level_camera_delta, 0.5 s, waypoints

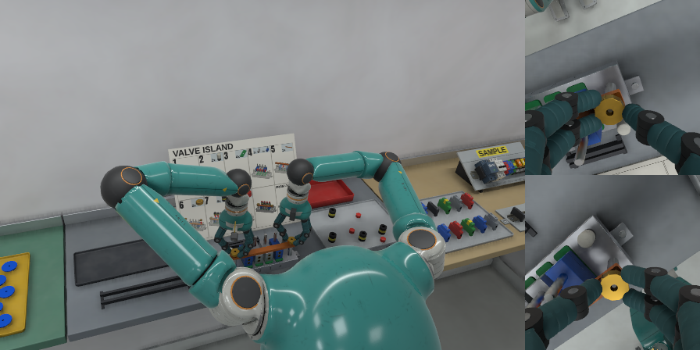R 146 886 964, 1 100 -1, 96 -1 -27, 16, tips 0 -17 145, 12 15 146, -12 16 146. L -19 887 902, 0 100 0, -100 0 5, 17, tips 0 17 145, 12 -18 147, -12 -16 146. Base. Camera 982, 4 57 82, 100 -7 0

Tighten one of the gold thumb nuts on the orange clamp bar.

R500500501501633500485t500514494i500489496m500488495 L500500500500513500485t500491497i500509497m500509497 B500500500
